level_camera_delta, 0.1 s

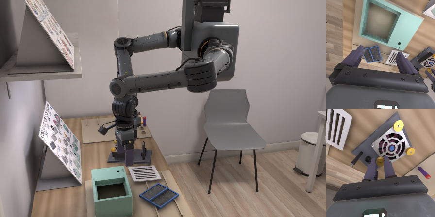R -147 725 1423, 0 100 1, -89 0 46, 22. L -134 615 1055, 0 100 0, -41 0 91, 94. Base. Camera 1653, 1 36 93, 100 -2 0

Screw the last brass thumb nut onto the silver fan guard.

R497499473499483500478 L500500500 B500500500
